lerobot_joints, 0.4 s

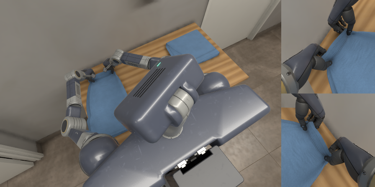R joints 3 64 -72 39 54 -46 16, 672 5 819, -6 3 -100, 93 37 -4, 1, tips 13 35 124, 17 50 125, 3 52 126, -13 49 123, -28 49 109. L joints 19 60 -60 40 67 -52 -24, 677 139 818, -7 -4 -100, -83 55 4, 1, tips 17 -40 124, 21 -59 126, 4 -53 126, -13 -49 122, -28 -51 110. Torso joints 587. Base. Camera -51 105 1794, 42 -17 -89, -51 -86 -7
{"right_j1.pos": 2.5, "right_j2.pos": 64.1, "right_j3.pos": -71.7, "right_j4.pos": 38.6, "right_j5.pos": 53.6, "right_j6.pos": -46.1, "right_j7.pos": 16.4, "right_grip.pos": 1, "right_thumb_x.pos": 13.3, "right_thumb_y.pos": 34.9, "right_thumb_z.pos": 124.4, "right_index_x.pos": 17.0, "right_index_y.pos": 50.2, "right_index_z.pos": 125.3, "right_middle_x.pos": 3.2, "right_middle_y.pos": 52.1, "right_middle_z.pos": 125.6, "right_ring_x.pos": -12.8, "right_ring_y.pos": 48.8, "right_ring_z.pos": 122.6, "right_little_x.pos": -27.8, "right_little_y.pos": 48.7, "right_little_z.pos": 109.2, "left_j1.pos": 19.4, "left_j2.pos": 60.0, "left_j3.pos": -60.0, "left_j4.pos": 39.6, "left_j5.pos": 66.7, "left_j6.pos": -52.3, "left_j7.pos": -24.4, "left_grip.pos": 1, "left_thumb_x.pos": 16.8, "left_thumb_y.pos": -40.2, "left_thumb_z.pos": 123.9, "left_index_x.pos": 20.7, "left_index_y.pos": -59.2, "left_index_z.pos": 125.7, "left_middle_x.pos": 3.9, "left_middle_y.pos": -53.1, "left_middle_z.pos": 126.2, "left_ring_x.pos": -12.9, "left_ring_y.pos": -49.4, "left_ring_z.pos": 121.8, "left_little_x.pos": -27.7, "left_little_y.pos": -50.7, "left_little_z.pos": 109.5, "t1.pos": 587.2, "forward.pos": 0.0, "left.pos": 0.0, "turn_left.pos": 0.0}

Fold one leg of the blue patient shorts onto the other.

{"right_j1.pos": 4.2, "right_j2.pos": 64.3, "right_j3.pos": -72.0, "right_j4.pos": 42.3, "right_j5.pos": 51.9, "right_j6.pos": -47.8, "right_j7.pos": 18.6, "right_grip.pos": 1, "right_thumb_x.pos": 17.6, "right_thumb_y.pos": 58.8, "right_thumb_z.pos": 115.0, "right_index_x.pos": 19.2, "right_index_y.pos": 35.7, "right_index_z.pos": 119.9, "right_middle_x.pos": 4.7, "right_middle_y.pos": 44.8, "right_middle_z.pos": 122.0, "right_ring_x.pos": -12.9, "right_ring_y.pos": 47.1, "right_ring_z.pos": 122.0, "right_little_x.pos": -27.7, "right_little_y.pos": 48.6, "right_little_z.pos": 109.2, "left_j1.pos": 20.9, "left_j2.pos": 60.2, "left_j3.pos": -60.5, "left_j4.pos": 43.1, "left_j5.pos": 65.3, "left_j6.pos": -54.1, "left_j7.pos": -21.9, "left_grip.pos": 0, "left_thumb_x.pos": 17.8, "left_thumb_y.pos": -61.1, "left_thumb_z.pos": 114.9, "left_index_x.pos": 20.0, "left_index_y.pos": -46.5, "left_index_z.pos": 120.9, "left_middle_x.pos": 4.3, "left_middle_y.pos": -45.0, "left_middle_z.pos": 122.2, "left_ring_x.pos": -12.9, "left_ring_y.pos": -49.5, "left_ring_z.pos": 121.9, "left_little_x.pos": -27.6, "left_little_y.pos": -50.6, "left_little_z.pos": 109.5, "t1.pos": 587.2, "forward.pos": 0.0, "left.pos": 0.0, "turn_left.pos": 0.0}
